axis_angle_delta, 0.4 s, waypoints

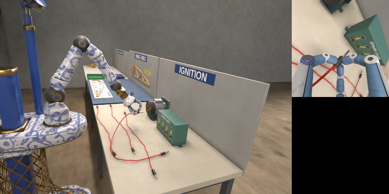R 579 -1 141, 62 -11 -78, 24 -92 32, 14, tips 0 -16 132, 11 6 131, -13 8 132. Base. Camera 198 -1091 625, 35 89 -30, 93 -35 7

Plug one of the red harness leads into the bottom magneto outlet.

position: 1.8 9.6 -2.8; rotation: -0.01 -0.28 0.96 7.4; gripper: 0.0; thumb: 0.0 0.7 -0.5; index: -0.1 -0.1 0.0; middle: 0.7 -0.9 -0.7
base: 0.0 0.0 0.0
